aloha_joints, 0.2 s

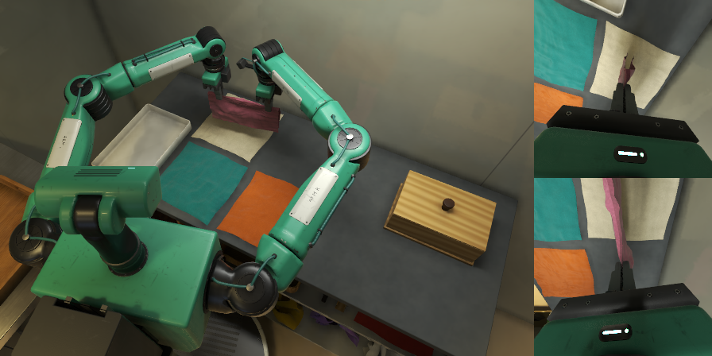R joints 104 25 -96 73 -78 93 -37, 702 -142 182, 0 0 -100, 100 -9 0, 2. L joints 102 10 -94 60 101 -93 -45, 721 30 181, 0 -2 -100, 100 -9 0, 2. Torso joints 525. Base. Camera -172 -341 1132, 53 13 -84, 22 -98 -1
[1.776, 0.173, -1.643, 1.040, 1.771, -1.626, -0.790, 0.02, 1.809, 0.442, -1.680, 1.277, -1.368, 1.624, -0.653, 0.02, 0.525, 0.000, 0.000, 0.000]

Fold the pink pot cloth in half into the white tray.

[1.779, 0.163, -1.645, 1.039, 1.769, -1.629, -0.783, 0.02, 1.810, 0.456, -1.679, 1.288, -1.368, 1.620, -0.654, 0.02, 0.525, 0.006, 0.030, 0.057]
